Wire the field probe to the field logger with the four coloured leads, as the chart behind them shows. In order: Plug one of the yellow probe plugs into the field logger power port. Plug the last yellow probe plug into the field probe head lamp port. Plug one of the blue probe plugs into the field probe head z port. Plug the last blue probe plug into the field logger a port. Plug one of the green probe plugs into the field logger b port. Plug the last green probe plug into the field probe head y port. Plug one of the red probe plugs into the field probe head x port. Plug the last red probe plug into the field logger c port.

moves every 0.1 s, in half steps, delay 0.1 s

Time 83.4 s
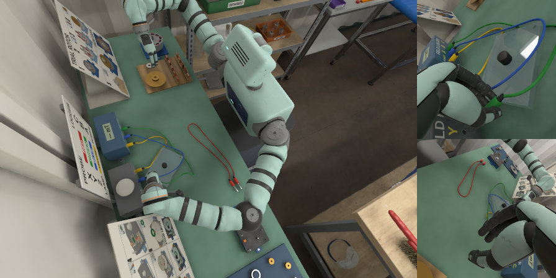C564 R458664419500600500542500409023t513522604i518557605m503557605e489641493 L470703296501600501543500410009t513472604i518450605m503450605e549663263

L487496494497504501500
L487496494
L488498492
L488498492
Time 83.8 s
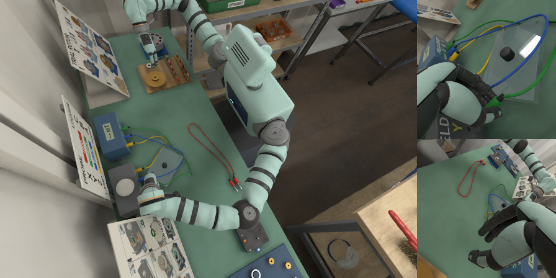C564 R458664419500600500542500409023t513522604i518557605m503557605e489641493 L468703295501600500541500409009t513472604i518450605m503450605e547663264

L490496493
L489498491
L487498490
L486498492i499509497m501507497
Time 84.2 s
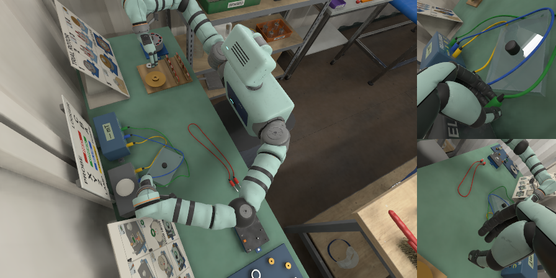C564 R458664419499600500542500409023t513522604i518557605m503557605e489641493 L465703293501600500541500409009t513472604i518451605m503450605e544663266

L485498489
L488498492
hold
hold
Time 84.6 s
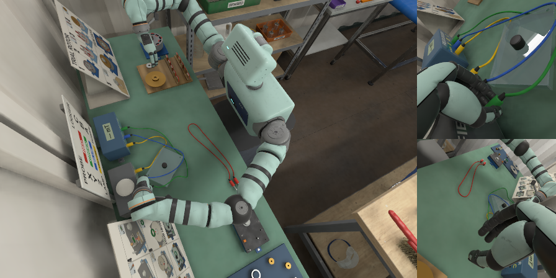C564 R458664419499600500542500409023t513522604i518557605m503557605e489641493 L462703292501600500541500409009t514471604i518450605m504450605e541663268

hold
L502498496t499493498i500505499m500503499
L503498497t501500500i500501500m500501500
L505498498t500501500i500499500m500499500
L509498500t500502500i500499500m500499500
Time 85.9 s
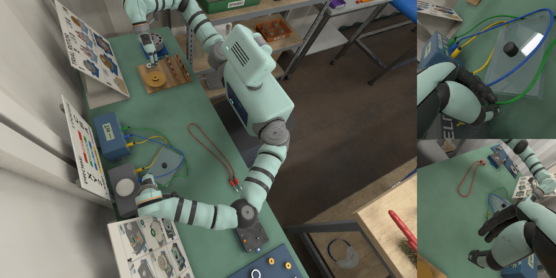C564 R458664419500600500542500409023t513522604i518557605m503557605e489641493 L466703294501600499543499410004t513468603i517453604m504450605e546663265

L499496497
L494496495
L487498494t500492497i500505499
L486498492t500490497i500506499m500506498
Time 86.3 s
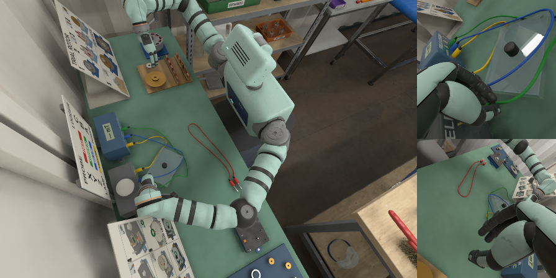C564 R458663419499600500542500409023t513522604i518557605m503557605e489641493 L466703294501600500543499410005t514468603i518453604m504449605e545663266

L484498491t499488496i499507498
L483498490i499508497
L483498490t496487495m500507497
L483498490i499509496
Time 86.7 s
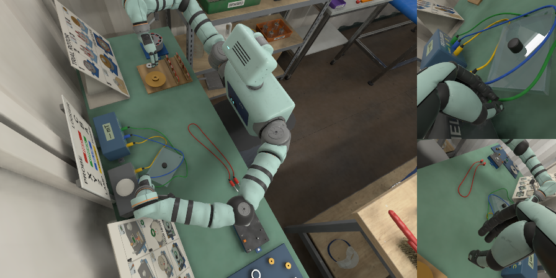C564 R458663419499600500542500409023t513522604i518557605m503557605e489641493 L463703293501600500543499409004t519468603i518453605m503450606e542663267

L488498492
hold
hold
hold
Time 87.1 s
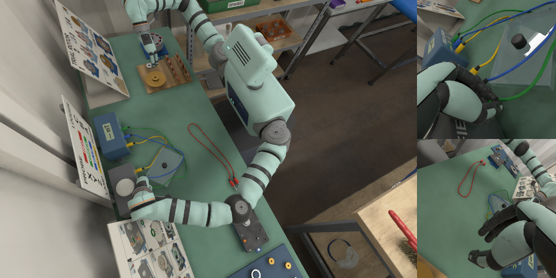C564 R458663419499600500542500409023t513522604i518557605m503557605e489641493 L462703292501600500542499409004t519468603i517453605m503450606e540663268

L497496497t496488495
L501496498t495493497i500504498m500503498
L501496498t495503500i500496500m500497499
L503492499t494510501i500491501m500493500
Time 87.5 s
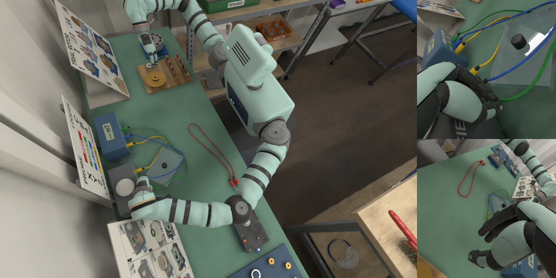C564 R458664419500600500542500409023t513522604i518557605m503557605e489641493 L462703292501600500542499409005t518468603i518453604m503450605e541663268

L508480502t494511501i500490501m500493500
L513466506t494508501i500495501m500498500
L527454519499502502500t498508500i500494500m500495500
L539446535t500508500i500492500m500492500
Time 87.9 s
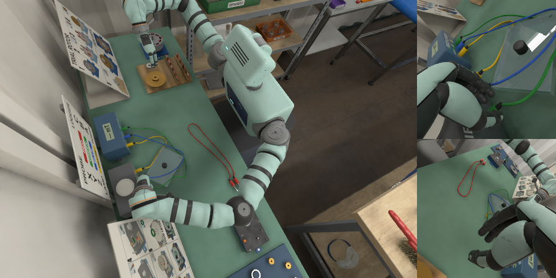C564 R458664419500600500542500409023t513522604i518557605m503557605e489641493 L463699293501600499543499410022t512478604i518444605m503444605e542661267

L548450559502504501500
L547462579503506499500
L537486583501506498500
L527510576501504498500
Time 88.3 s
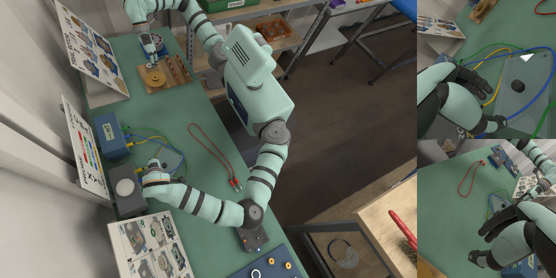C564 R458663419499600500542500409023t513522604i518557605m503557605e489641493 L472690307500600499540499408037t513485604i518436605m503436605e548657264

L517530554
L509540528502502501500
L506544511502502501500
L504546502
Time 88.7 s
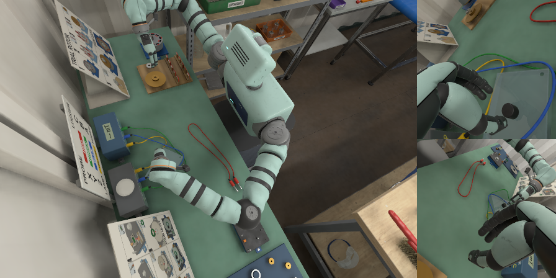C564 R458664419500600500542500409023t513522604i518557605m503557605e489641493 L475697317500600499538499408038t513485604i518436605m503435605e547660264

L503540499
L503528499
L504514500
hold
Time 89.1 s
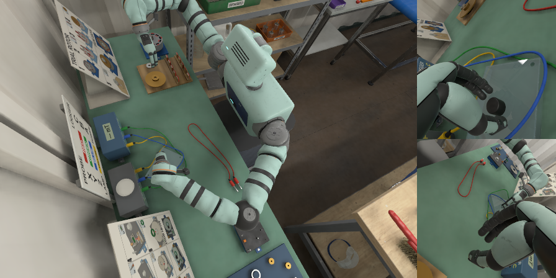C564 R458664419500600500542500409023t513522604i518557605m503557605e489641493 L475706317500600500538500407038t513485604i518436605m503435605e547665264

hold
Lt500497500i500503500m500503500
Lt500495500i500505500m500505500
Lt500495500i500505500
Lt500496500i500505500m500505500
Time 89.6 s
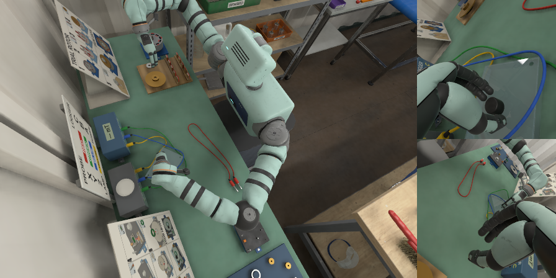C564 R458664419500600500542500409023t513522604i518557605m503557605e489641493 L475706317500600500538500407031t513482604i518439605m503439605e548665264

Lt500496500i500505500m500505500
Li500505500m500505500
Lt500496500i500506500m500505500
Lt500496500i500506500m500505500
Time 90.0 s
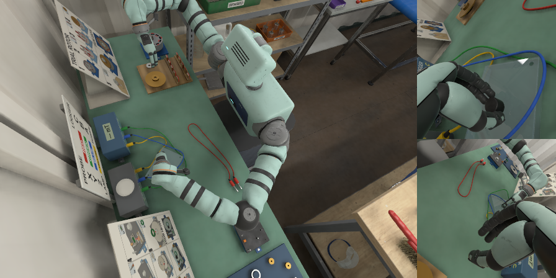C564 R458664419500600500542500409023t513522604i518557605m503557605e489641493 L475706317500600500538500407021t513478604i518445605m503444605e548665264

Lt500496500i500506500m500505500
Lt500501500i500501500m500505500
Li500500499m500506500
Lt501493498i500506498m501501499
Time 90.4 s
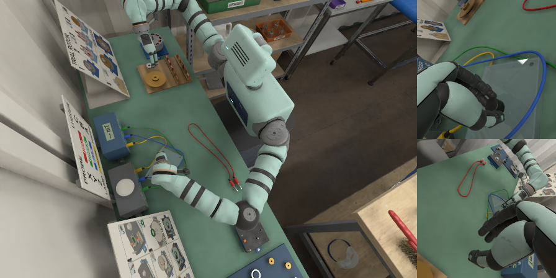C564 R458664419500600500542500409023t513522604i518557605m503557605e489641493 L475706317500600500538500407017t513478605i518448606m503449606e548665264

Lt501485496i500510497m501502498
hold
L503496499500502500500
L507496494500514500500i499509497
L514496489500528500500
